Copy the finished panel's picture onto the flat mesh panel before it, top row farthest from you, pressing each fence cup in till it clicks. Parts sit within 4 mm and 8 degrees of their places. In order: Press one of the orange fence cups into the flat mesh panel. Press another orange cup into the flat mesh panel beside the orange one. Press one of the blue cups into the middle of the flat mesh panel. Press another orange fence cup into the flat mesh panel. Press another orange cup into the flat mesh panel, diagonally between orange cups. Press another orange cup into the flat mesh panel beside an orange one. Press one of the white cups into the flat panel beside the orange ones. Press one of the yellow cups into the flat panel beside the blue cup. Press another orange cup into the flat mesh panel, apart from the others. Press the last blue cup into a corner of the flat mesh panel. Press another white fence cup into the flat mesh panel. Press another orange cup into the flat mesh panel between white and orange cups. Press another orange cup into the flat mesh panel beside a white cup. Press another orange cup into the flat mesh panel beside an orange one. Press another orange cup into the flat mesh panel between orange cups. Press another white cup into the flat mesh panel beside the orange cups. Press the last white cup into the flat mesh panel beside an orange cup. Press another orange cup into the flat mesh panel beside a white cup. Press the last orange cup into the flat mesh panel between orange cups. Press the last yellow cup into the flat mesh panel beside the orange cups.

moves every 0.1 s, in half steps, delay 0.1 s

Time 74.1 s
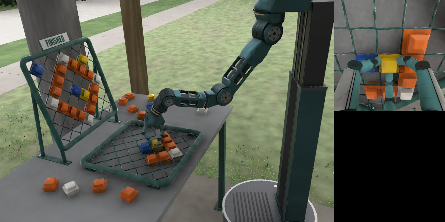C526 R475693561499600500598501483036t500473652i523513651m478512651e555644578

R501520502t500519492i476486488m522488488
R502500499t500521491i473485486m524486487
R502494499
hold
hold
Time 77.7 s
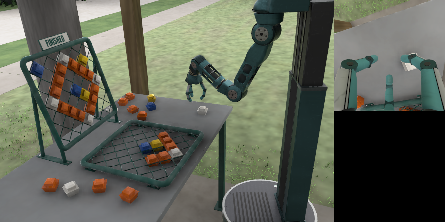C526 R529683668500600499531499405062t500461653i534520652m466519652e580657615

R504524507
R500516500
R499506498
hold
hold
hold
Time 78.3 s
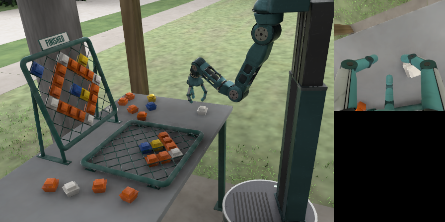C526 R530687670500600500529500404062t500461653i534520652m466519652e582658616

R500492500e500492500
R500476500e500476500
R500460500e500462500
R500448500e498454501
R500446500e497454503
R500450500e498456501
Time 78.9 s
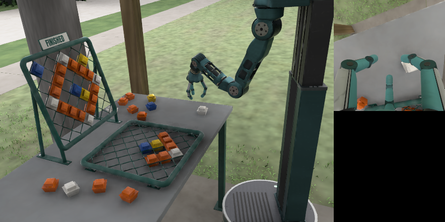C526 R530678670500600500529500404062t500461653i534520652m466519652e581648616

R500456500e500458500
R500460500e500458500
R500460500e500458500
R500464500e501458498
R500474500e505462497
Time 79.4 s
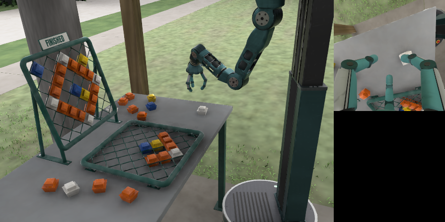C526 R530668670500600500529500404062t500461653i534520652m466519652e581640616

hold
hold
hold
hold
hold
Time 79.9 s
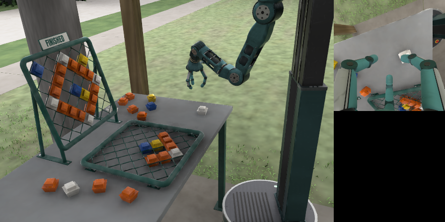C526 R530665670500600500529500404062t500461653i534520652m466519652e582635616

B499500502
B491500512
B479499529
R501498498 B467499547
B458498559
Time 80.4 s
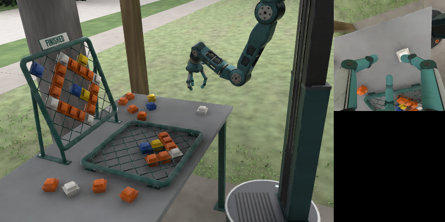C526 R531665662501600500536499407062t500461653i534520652m466519652e588635612

R507494497 B452497567
B451497570
R500500500 B454497565
R496502502 B461498555
B471499540
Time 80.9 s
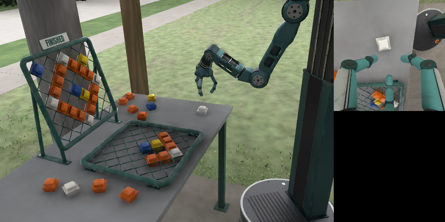C526 R542664639500600500555500417062t500461653i534520652m466519652e605635603

R496502502 B484499522
R496502502 B497500510
B508500511
B518500523
B527500538
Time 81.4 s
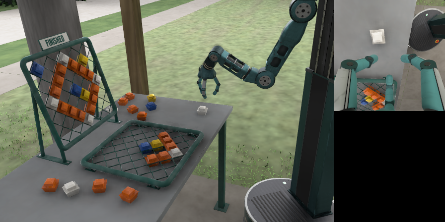C526 R543664632500600500561500421062t500461653i534520652m466519652e611635600

B535501552
R497500495 B542502563
B547503571
B551503575
B554504579
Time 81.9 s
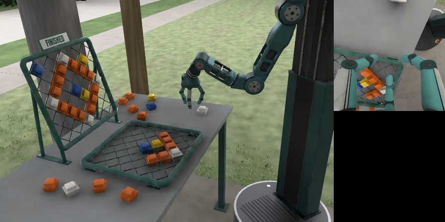C526 R518665600500600500576500435062t500461653i534520652m466519652e593635585

R501500498 B556504581
B555504581
B553504576
B549504572
B544503563
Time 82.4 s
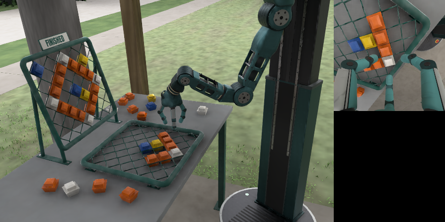C526 R496665549500600500591500459062t500461653i534520652m466519652e572635556

B537502552
B530502541
B521501530
R502498504 B512501517
R502498507 B504501503
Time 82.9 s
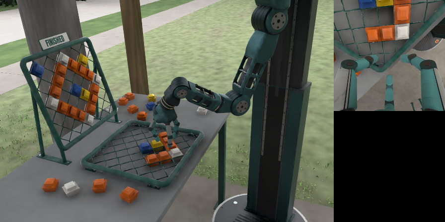C526 R490665517500600500597500474062t500461653i534520652m466519652e564635533

B503501494
B507501485
B513501477
B517500467
R496502496 B521500458
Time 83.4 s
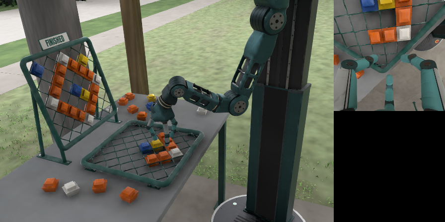C526 R487664520500600500596500470062t500461653i534520652m466519652e561635533

B525500451
B530499444
R500500503 B533499435
R497502501 B536498429
B539498424
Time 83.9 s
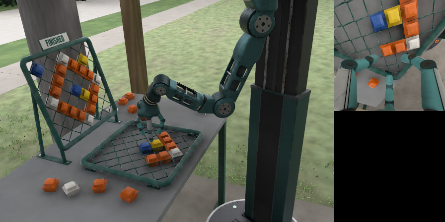C526 R472664532500600500589500454062t500461653i534520652m466519652e548635531

B541497419
R499500502 B543497415
B545496412
B547496411
B548495409
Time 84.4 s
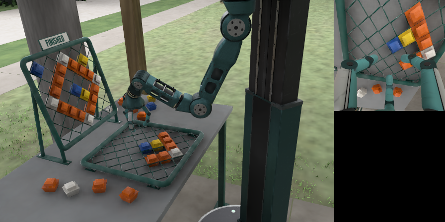C526 R452665559500600500570500428062t500461653i534520652m466519652e522635534

B548495410
B547495411
B547495414
B546495416
B545496420
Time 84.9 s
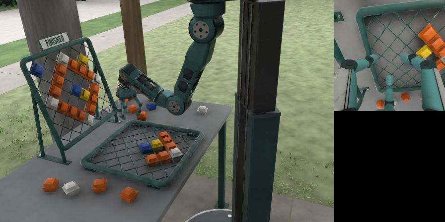C526 R442665588500600500546500411062t500461653i534520652m466519652e505635542

B543496424
B541496428
B538496432
B534497439
B531497446
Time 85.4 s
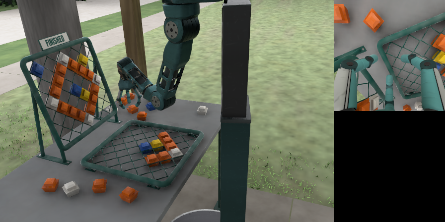C526 R440665617500600500520500402062t500461653i534520652m466519652e488635556

B528498452
R501500497 B524498458
R499500498 B520498465
B515498472
B511498481
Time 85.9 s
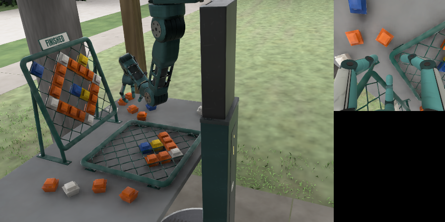C526 R443665634500600500503500400062t500461653i534520652m466519652e479635568

R501498497 B506499488
hold
hold
hold
R500500500
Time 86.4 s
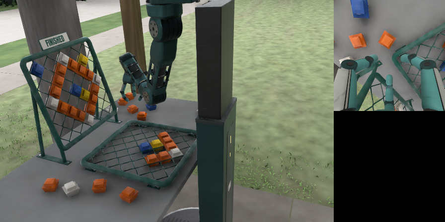C526 R443665636500600500502500400062t500461653i534520652m466519652e478635569

hold
hold
hold
hold
R508510509500502500500 B500500500
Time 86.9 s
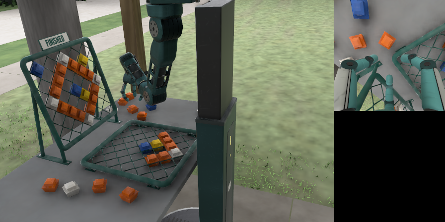C526 R443665636500600500501500400062t500461653i534520652m466519652e478635569

R517524520500504500500
R528554530500506500500
R532578537500506500500
R529580532500504500500
R521564523503504501500
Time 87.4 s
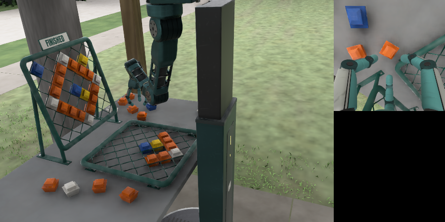C526 R449677643500600499497499400062t500461653i534520652m466519652e480635570

R512542512
R503524505
R500510500
R500502500500500500500
R500500500
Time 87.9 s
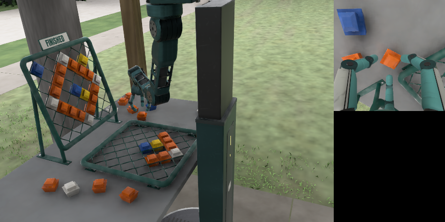C526 R451685645500600500496500400062t500461653i534520652m466519652e482636570

hold
R499500498
R498502489500498500500
R498506480
R497516483
R498524492
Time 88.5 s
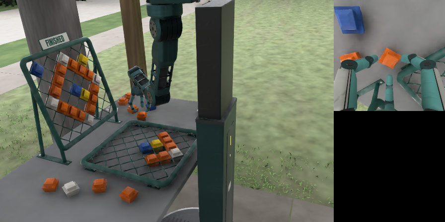C526 R451686643500600500497500400062t500461653i534520652m466519652e482636568

R499518498
hold
hold
hold
R500508500t500506500i495497500m504498500
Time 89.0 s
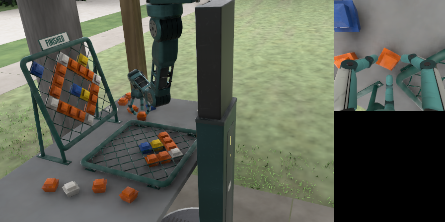C526 R450689642500600500497500400062t500461653i534520652m466519652e483637567

R500516500t500512500i490494500m509495500
R500520500t500513500i490494500m510494500
R500518500t500511500i490494500m510494500
R500512500i496497500m504498500
Rt500504498i495497498m505497498
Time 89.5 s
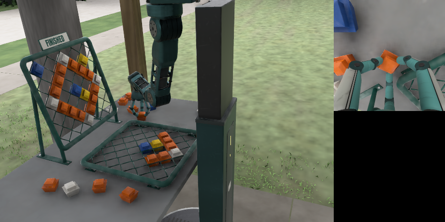C526 R450692642500600500497500400039t500474653i525514653m475514653e483637567

Rt500512494i484491492m515491492
R500502500t500520490i475486486m525486486
R500480500t500521490i474485485m526485485
R499452498
R500432496t500519491m525486486
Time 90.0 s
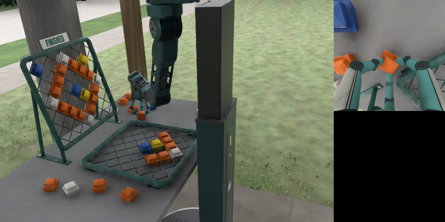C526 R450688642500600500497500400035t500477652i523513652m476514651e483637567

R498432489500498500500m525486486
R496450470499494498500
R491472447499490498500
R487490421500486500500
R484498404500484500500
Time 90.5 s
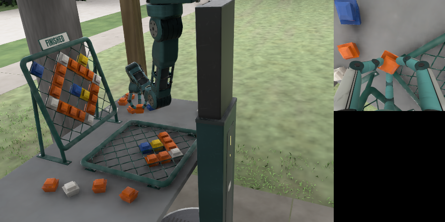C526 R449677632500600500503500400035t500476652i523513652m476514651e484638561

R484500395500484500500
R483500394498482501500
R482502396498482501500
R482502396497482499500
R482500396497484499500
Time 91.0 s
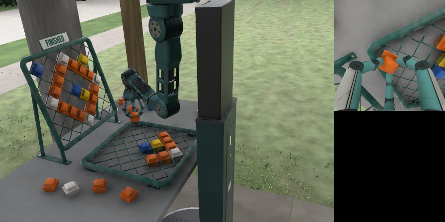C526 R445677607500600501517501402035t500476652i523513652m477514651e492641548

R482500396498482501500
R485500402500484500500
R486502411500484500500i474486485m526487486
R488506430497488499500i474486485m526487486
R491510450497492499500i474486485m526487486
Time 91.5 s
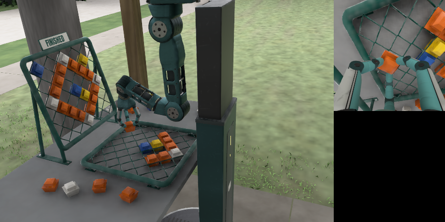C526 R441677582500600501532501405035t500476652i523513652m477514651e503641540

R495516473498496501500i474486486m526487486
R497520490498498501500i474486486m526487486
Ri474486486m526487486
R500504500i474487485m526487486
Ri474487485m526487486
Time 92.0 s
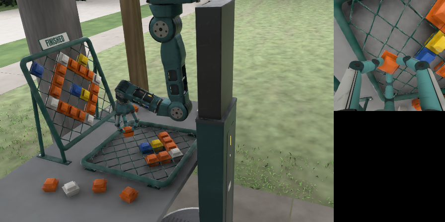C526 R440681577500600500534500406035t500476652i523513652m476514651e506641540

Ri473487486m526487486
R501504502i474487486m526487486
R500522504i474487486m526487486
R501540506i473487486m526487486
R500548504i473487486m526487486
R501548502i473487486m526487486
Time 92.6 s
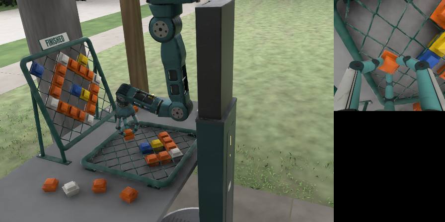C526 R440688578500600500534500406035t500476652i523513652m476514651e507641539

R500544500i473487486m526487486
R500540500i473487486m526487486
R502532499i473487486m527487486
R502534499i475485486m525486487
R502516499
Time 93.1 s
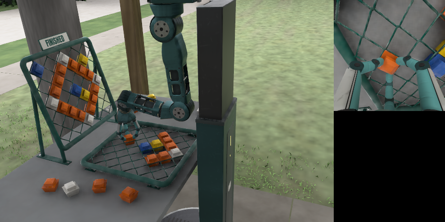C526 R439693578499600501534501406035t500477651i523513651m477514651e507640539

R502496499
R502492499
hold
hold
R503496498t500515494i480489491m519489491
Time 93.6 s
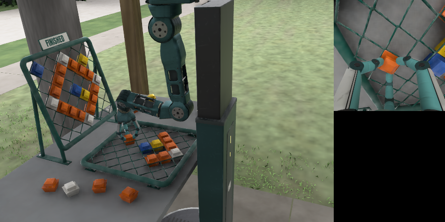C526 R439693578500600500534500406035t500476651i523513651m476514651e507641539

R502498499t500505498i493496498m507496498
R502492499t500500499i501500500m499500500
R503484501t500499500i501501500
R503462505t500499499i501501499m499500499
R504444514500502500500t500498499i502501499m499500499
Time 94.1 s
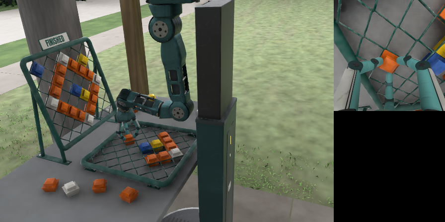C526 R440689578500600500534500406039t500475651i524514652m474515652e507640539

R511454545500506500500t500493500i505503500m495503500
R517474578500508500500t500488501i509505501m491505501
R522492601500510500500t500489501m493504501
R523498612500512500500t500493501
R525500616502514499500
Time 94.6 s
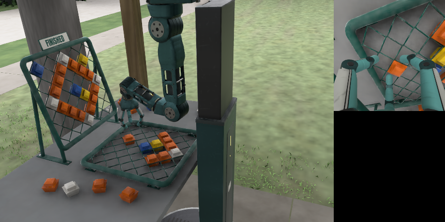C526 R444683595500600499528500404059t500462652i533519652m467519652e501641540

R525500616502512499500
R526500613502512499500t500499500i501501500
R526500613502512499500
R525500616502512499500
R524500614502512499500
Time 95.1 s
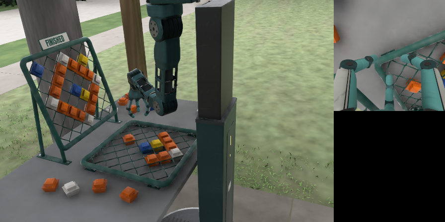C526 R450683625500600499517499402062t500460652i534520652m466519652e490640553

R526498613503514501500
R526498613501514502500
R526498613502512499500
R524500614502512499500
R523500608502512499500
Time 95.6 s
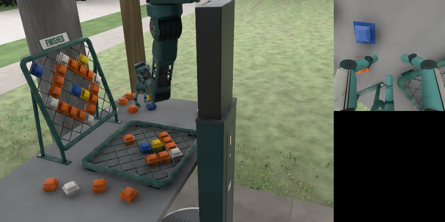C526 R458683658500600499505499400062t500460652i534520652m466519652e482632580

R521500597503510501500
R518502576503508501500
R511506554502506499500
R505512527
R501514509
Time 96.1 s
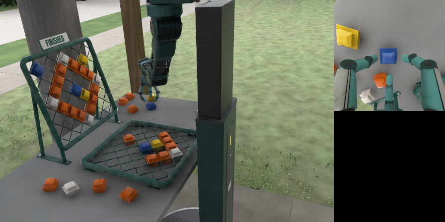C526 R462683675500600499498499400062t500460652i534520652m466519652e481622594

R499510498501500502500
R499504498
hold
hold
R502522499t500502500i498499500m502499500
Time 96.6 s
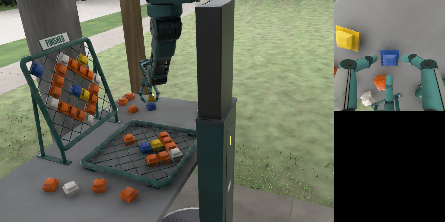C526 R462685676500600500498500400062t500460652i534520652m466519652e481622595

R503542498t500508500i493496500m507496500
R503542498t500512500i490494500m510494500
R502526499t500512500i490494500m510494500
R502512499
Rt500505498i492496497m508496497
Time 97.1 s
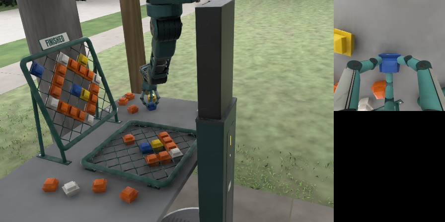C526 R462692676500600500498500400040t500472653i526515652m476514652e481621596

Rt500513494i482490492m516491492
R499502498t500521490i474485485m525486486
R500478500
R499450498m522487487
R498432497m522488488
